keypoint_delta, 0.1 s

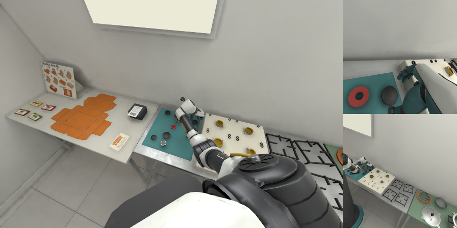R 192 701 562, 0 100 -1, 90 1 44, 64, tips 15 7 124, 24 86 126, 6 86 125, -10 40 66, -21 39 60. Base. Head -26 49. Camera 760, 0 75 66, 100 0 0

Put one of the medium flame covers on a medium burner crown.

R499506500494501500502501504t500500500i500501500m500501500r500500500l500500500 B500500500
